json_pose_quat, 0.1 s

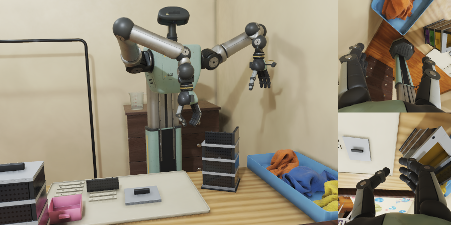R 485 -124 316, 2 4 -100, 6 100 4, 21, tips 0 -20 145, 23 18 146, 0 18 146, -23 18 147. L 383 357 444, 0 0 -100, 34 -94 0, 126, tips 0 76 145, 23 -74 147, 0 -74 147, -23 -74 147. Base. Camera 1735 -776 607, -90 40 -17, 41 91 -3
{"right": {"position": [0.485, -0.124, 0.316], "rotation": [0.010, 0.029, 0.999, 0.018], "gripper": 0.021, "thumb": [0.000, -0.020, 0.145], "index": [0.023, 0.018, 0.146], "middle": [0.000, 0.018, 0.146], "ring": [-0.023, 0.018, 0.147]}, "left": {"position": [0.383, 0.357, 0.444], "rotation": [0.002, 0.985, 0.172, 0.001], "gripper": 0.126, "thumb": [0.000, 0.076, 0.145], "index": [0.023, -0.074, 0.147], "middle": [0.000, -0.074, 0.147], "ring": [-0.023, -0.074, 0.147]}, "base": [0.000, 0.000, 0.000]}

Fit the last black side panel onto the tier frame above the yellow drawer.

{"right": {"position": [0.467, -0.176, 0.310], "rotation": [0.009, -0.049, 0.999, 0.014], "thumb": [0.000, -0.020, 0.144]}, "left": {"position": [0.383, 0.356, 0.444], "rotation": [0.000, 0.985, 0.172, 0.001]}, "base": [0.000, 0.000, -0.001]}
